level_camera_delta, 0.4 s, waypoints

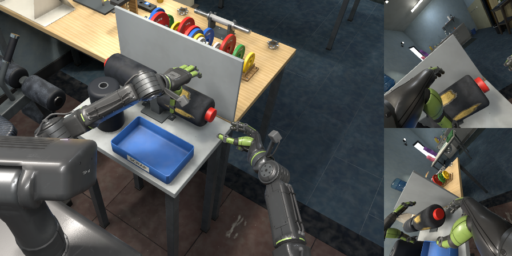R 138 866 762, -84 13 53, 54 32 78, 71, tips 15 4 125, 24 90 126, 6 90 125, -10 40 66, -22 39 60. L 7 832 887, 19 94 29, -53 35 -77, 96, tips 15 29 113, 21 -123 113, 4 -123 115, -13 -123 111, -28 -117 92. Base. Camera 1011, 2 75 67, 100 -3 0

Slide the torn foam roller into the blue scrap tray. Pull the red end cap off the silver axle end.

R492532568506504515501t500500500m500499500r500500501l500500500 L499500501500500500500t500500499m500500500r500500500l499498498 B500500500
